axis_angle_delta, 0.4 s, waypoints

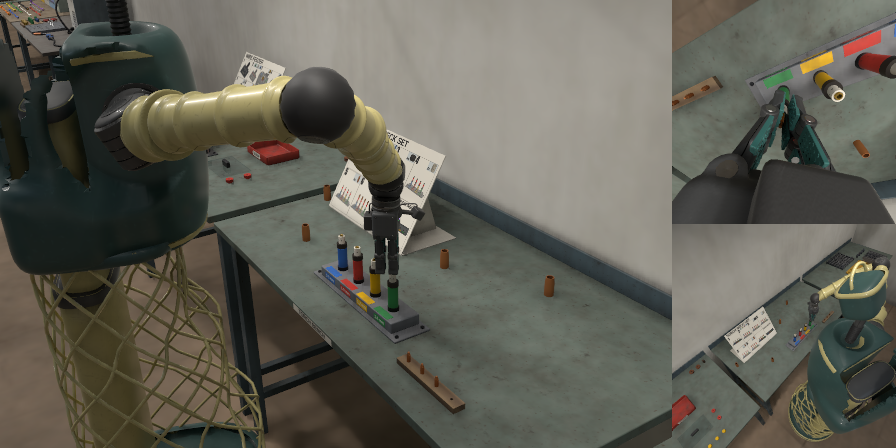R 577 -252 153, -1 0 -100, 34 94 0, 8. Base. Camera 252 -1682 957, 13 89 -43, 98 -17 -5

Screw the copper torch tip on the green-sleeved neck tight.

position: 0.2 0.1 0.1; rotation: -0.03 -0.06 -1.00 9.9; gripper: 0.0
base: 0.0 0.0 -0.1
